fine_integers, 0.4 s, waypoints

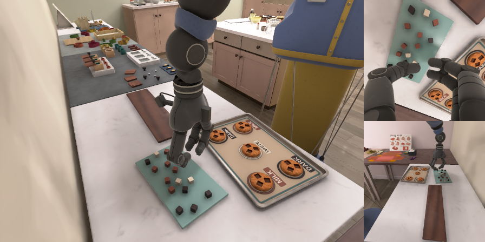R 882 -92 852, -1 1 -100, -99 -15 0, 14, tips 0 -20 159, 15 17 161, -15 16 161. Camera 1164 145 1219, -60 -55 -58, -66 75 -5
88198,-9174,85223,-23765,20533,122,1433,0,-2023,15884,1517,1675,16059,-1517,1646,16052

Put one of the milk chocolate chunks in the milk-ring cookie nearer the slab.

90425,-11724,83458,-25210,18691,100,1215,0,-1896,15825,1517,1665,15948,-1517,1654,15964
